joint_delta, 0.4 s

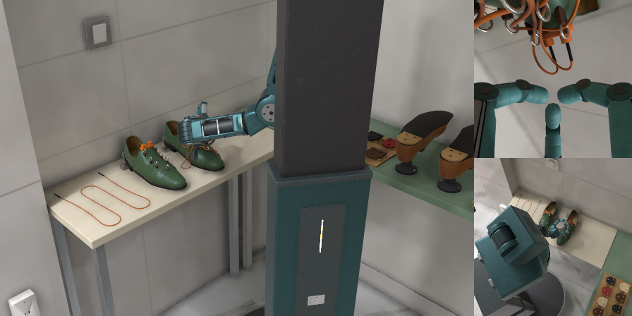R joints -68 5 70 -60 -88 57, 426 239 159, 100 0 -1, 1 66 75, 13, tips 0 -15 136, 13 8 136, -13 7 136. Torso joints 820. Base. Camera -1230 386 934, 86 -14 -49, -17 -99 -1

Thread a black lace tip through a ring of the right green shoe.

R583403783709470601501t500500500i500500500m500500500 B500500500
